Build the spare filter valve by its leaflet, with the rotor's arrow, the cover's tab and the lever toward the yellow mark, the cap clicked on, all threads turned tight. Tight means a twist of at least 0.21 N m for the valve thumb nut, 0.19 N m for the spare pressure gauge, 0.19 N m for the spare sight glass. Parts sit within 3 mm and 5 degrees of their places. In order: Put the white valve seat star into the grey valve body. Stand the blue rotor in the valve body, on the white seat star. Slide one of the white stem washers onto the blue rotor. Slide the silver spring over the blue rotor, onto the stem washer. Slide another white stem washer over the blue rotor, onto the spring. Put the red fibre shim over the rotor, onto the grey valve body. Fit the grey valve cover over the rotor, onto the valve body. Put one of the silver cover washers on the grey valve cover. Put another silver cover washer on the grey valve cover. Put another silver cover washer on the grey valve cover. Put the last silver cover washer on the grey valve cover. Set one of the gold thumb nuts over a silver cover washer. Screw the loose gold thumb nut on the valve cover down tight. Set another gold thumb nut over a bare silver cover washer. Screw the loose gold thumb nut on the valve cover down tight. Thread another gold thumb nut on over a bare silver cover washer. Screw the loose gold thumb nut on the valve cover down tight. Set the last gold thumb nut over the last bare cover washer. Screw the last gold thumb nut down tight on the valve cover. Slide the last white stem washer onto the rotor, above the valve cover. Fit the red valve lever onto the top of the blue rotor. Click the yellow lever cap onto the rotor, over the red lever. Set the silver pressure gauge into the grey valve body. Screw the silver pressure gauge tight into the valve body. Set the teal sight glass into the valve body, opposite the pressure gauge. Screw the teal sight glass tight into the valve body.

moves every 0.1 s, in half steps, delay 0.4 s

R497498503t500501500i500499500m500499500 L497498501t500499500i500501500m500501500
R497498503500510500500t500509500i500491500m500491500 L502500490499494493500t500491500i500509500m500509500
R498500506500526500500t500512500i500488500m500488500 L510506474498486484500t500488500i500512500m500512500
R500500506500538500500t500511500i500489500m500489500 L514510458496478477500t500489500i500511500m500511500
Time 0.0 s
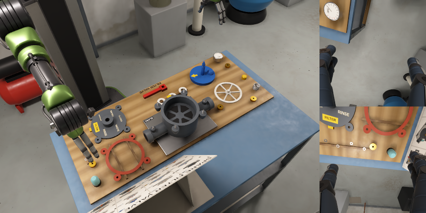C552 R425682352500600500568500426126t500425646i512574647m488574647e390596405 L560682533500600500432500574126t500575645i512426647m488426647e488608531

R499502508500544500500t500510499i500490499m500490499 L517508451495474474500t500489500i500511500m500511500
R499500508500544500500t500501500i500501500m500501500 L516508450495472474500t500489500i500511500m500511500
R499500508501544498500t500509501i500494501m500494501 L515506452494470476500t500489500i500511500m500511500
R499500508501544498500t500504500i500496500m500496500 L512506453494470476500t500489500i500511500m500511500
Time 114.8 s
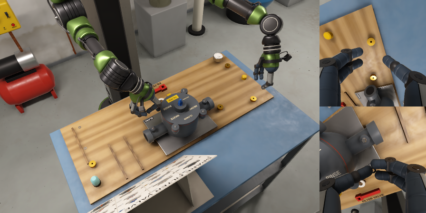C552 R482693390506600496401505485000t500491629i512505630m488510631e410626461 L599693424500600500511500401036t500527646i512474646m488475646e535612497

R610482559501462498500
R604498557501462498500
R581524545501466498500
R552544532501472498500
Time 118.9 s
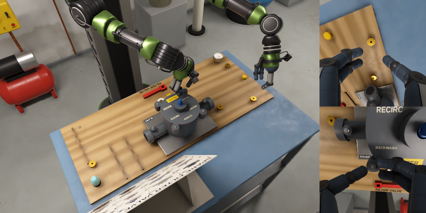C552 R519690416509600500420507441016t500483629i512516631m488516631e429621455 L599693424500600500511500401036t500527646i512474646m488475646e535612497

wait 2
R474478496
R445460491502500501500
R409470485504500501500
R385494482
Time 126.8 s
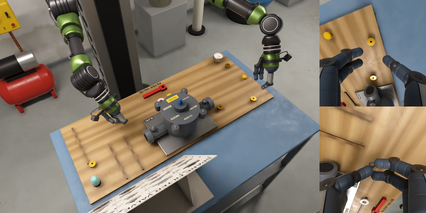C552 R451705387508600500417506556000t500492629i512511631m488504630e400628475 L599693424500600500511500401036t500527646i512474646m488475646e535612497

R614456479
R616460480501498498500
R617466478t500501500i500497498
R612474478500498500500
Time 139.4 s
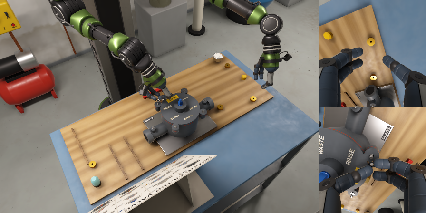C552 R491691404509600501413507549000t500491630i512510631m488506630e407628470 L599693424500600500511500401036t500527646i512474646m488475646e535612497

R497512501
hold
Ri500497499
hold
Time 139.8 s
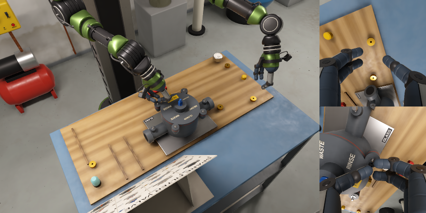C552 R491692402509600501414507550000t500491630i512510631m488506630e407627469 L599693424500600500511500401036t500527646i512474646m488475646e535612497

hold
Rt500501499i500498499
Rt500501500i500500499
Rt500498500i500502500m500502500
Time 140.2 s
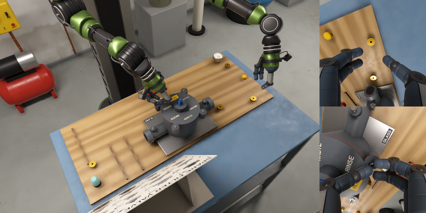C552 R491694402509600501414508550000t500491630i512510631m488506630e407627469 L599693424500600500511500401036t500527646i512474646m488475646e535612497

Rt500497500i500503500m500503500
Rt500495500i500505500m500505500
Rt500493500i500506500m500508500
Ri500503500
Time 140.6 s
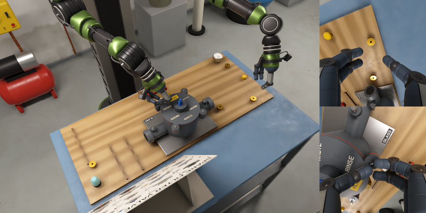C552 R491694402509600501414508550000t500491630i512510631m488506630e407627469 L599693424500600500511500401036t500527646i512474646m488475646e535612497

Rm500505501
hold
hold
R497486501
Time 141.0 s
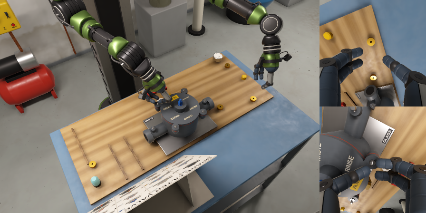C552 R491694402509600501414508550009t500487630i512515630m488511630e407627469 L599693424500600500511500401036t500527646i512474646m488475646e535612497

R497464501
R497458501
R497470501
hold
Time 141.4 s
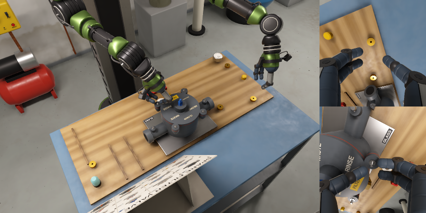C552 R491694402509600501414507550016t500483630i512516631m488516631e407627469 L599693424500600500511500401036t500527646i512474646m488475646e535612497

hold
hold
hold
L497502501
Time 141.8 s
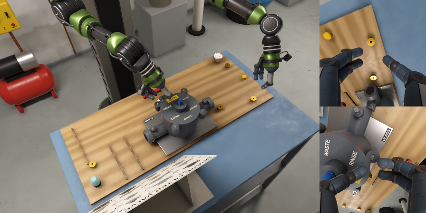C552 R491688402509600501414508550016t500483630i512516631m488516631e407628470 L599693424500600500511500401036t500527646i512474646m488475646e535612497

R497498501e503510497 L497508501e503508497
Re503520497 L497518501e503518497
Re503530499 L497526501e501530498
R499496502e503536497 L497532501e501534498
Re503542497 L497538501e503540499
Re504546495 L497542501e503544497
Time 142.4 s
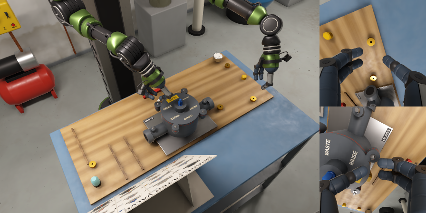C552 R491688402509600501414508550016t500483630i512516631m488516631e407628470 L599693424500600500511500401036t500527646i512474646m488475646e535612497

Re504546495 L497544501e503546497
Re507546494 L499544502e503544497
Re507544494 L499542502e503542497
R498500499e507540492 L499538502e503538497
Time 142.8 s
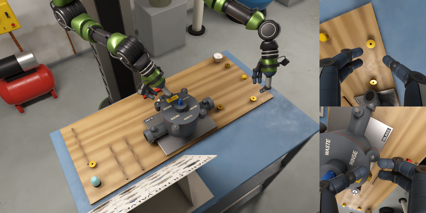C552 R491688403509600501414508550016t500483630i512516631m488516631e407634470 L599700424500600500511500401036t500527646i512474646m488475646e535618497

Re507534492 L497532501e501532498
R497500501e507526494 L497524501e501526498
Re504518495 L497516501e501516498
L497508501
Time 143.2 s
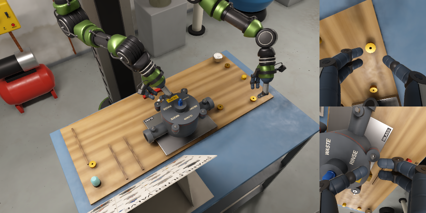C552 R491688403509600501414508550016t500483630i512516631m488516631e407643470 L599708424500600500511500401036t500527646i512474646m488475646e535627497

hold
hold
hold
L496514505
